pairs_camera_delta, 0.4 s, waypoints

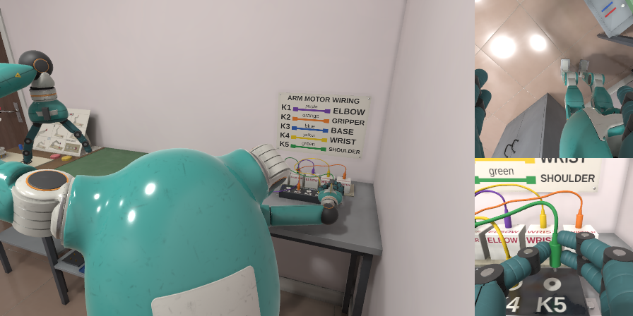R 399 116 1212, 34 -35 87, 94 7 -34, 5, tips 0 -11 144, 12 11 146, -12 13 146. L -507 -18 813, 1 93 37, 91 -17 39, 126, tips 0 75 145, 12 -74 147, -12 -74 147. Base. Camera 1453, -1 -93 -36

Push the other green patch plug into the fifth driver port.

R: position x=-2 y=+2 z=+1 rotation rx=+0.1 ry=-0.2 rz=+0.5 grip=-5 thumb thumb_x=+0 thumb_y=+23 thumb_z=-12 index index_x=+0 index_y=-19 index_z=-9 middle middle_x=+0 middle_y=-20 middle_z=-9 | L: position x=+0 y=+0 z=+0 | base forward=+0 left=+0 turn_left=+0.0
